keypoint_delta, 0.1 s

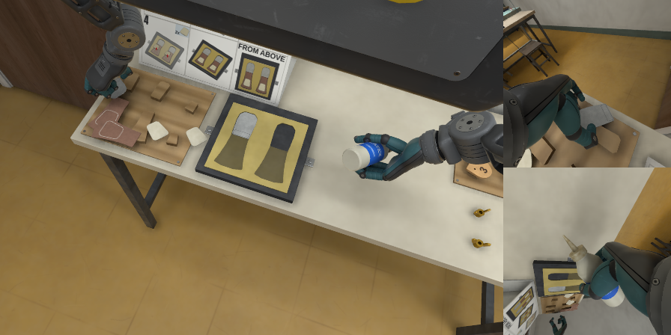R 265 658 402, -82 23 52, -5 88 -47, 13, tips 16 32 123, 20 59 124, 4 60 123, -12 65 121. L -326 758 634, 2 95 31, 80 -21 57, 35, tips 16 -12 111, 15 -81 112, 6 -43 74, -10 -41 66. Base. Camera 793, 5 88 46, 100 -5 0

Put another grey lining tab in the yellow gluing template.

R500500500500511494501488506t502511497i500493498m500500500r499498499 L503512502500501498499500498t500500500i500500500m500500500r500500500 B500500500
